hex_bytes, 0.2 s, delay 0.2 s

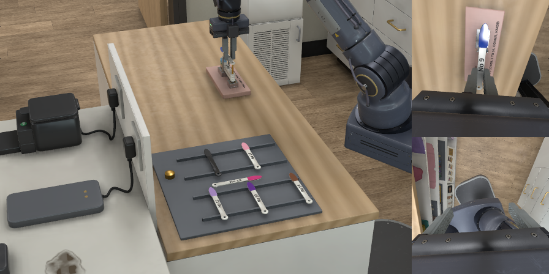R 533 719 1987, 0 100 -1, 86 0 51, 110. L 50 893 1915, 0 100 0, 96 0 27, 11. Base. Camera 1000, -1 53 85, 100 2 0

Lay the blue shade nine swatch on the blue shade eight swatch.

800800800800800800000801804855800800800ECD800800800
